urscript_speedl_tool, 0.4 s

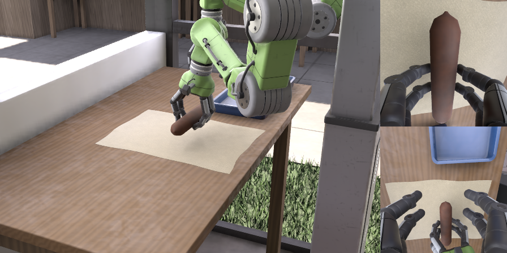R 62 421 1440, 0 100 0, 90 0 -44, 70, tips 18 -44 147, 18 43 147, -18 43 147, -18 -43 147. L 1 526 1302, -18 98 12, -88 -22 42, 36, tips 18 26 146, 18 -26 146, -18 -25 146, -18 26 146. Base. Camera 1406, 0 39 92, 100 0 0

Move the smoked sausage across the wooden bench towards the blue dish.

speedl(in_tool([0.000, 0.000, 0.000, 0.00, 0.00, 0.00]), a=5) # right
rq_move(112) # right
set_thumb([0.000, 0.000, 0.000]) # right
set_index([0.000, 0.000, 0.000]) # right
set_middle([0.000, 0.000, 0.000]) # right
set_ring([0.000, 0.000, 0.000]) # right
speedl(in_tool([-0.006, -0.011, -0.001, 0.00, 0.00, 0.00]), a=5) # left
rq_move(213) # left
set_thumb([0.000, 0.000, 0.000]) # left
set_index([0.000, 0.000, 0.000]) # left
set_middle([0.000, 0.000, 0.000]) # left
set_ring([0.000, 0.000, 0.000]) # left
set_base([0.000, 0.000, 0.000])
